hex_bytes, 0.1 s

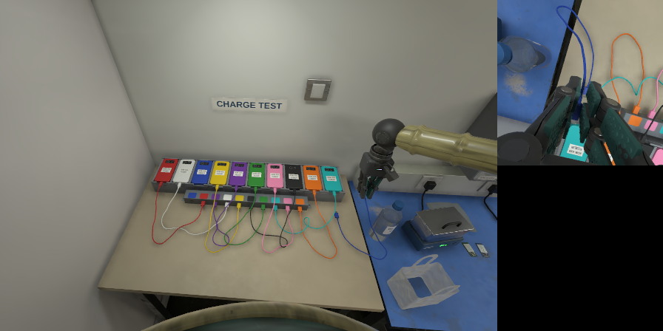R 409 659 540, 0 99 -12, -100 0 5, 11. Base. Camera 1675, 0 70 71, 100 0 0

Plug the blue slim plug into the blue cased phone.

8437FC6D9800800800FFF800800800
